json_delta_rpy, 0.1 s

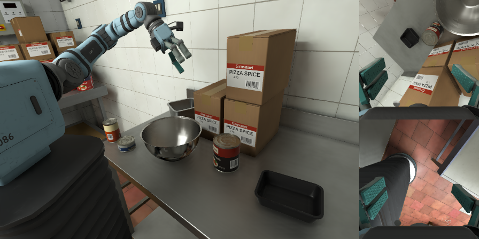R 253 -289 277, 0 0 -100, 0 -100 0, 120. L 389 376 387, 58 -24 -78, -32 81 -49, 120. Camera 545 -289 521, -25 86 -44, 97 23 -9

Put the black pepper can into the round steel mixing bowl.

{"left": {"position": {"x": 8.1, "y": -4.7, "z": -5.8}, "rotation": {"roll": -4.0, "pitch": 0.4, "yaw": 1.4}}}
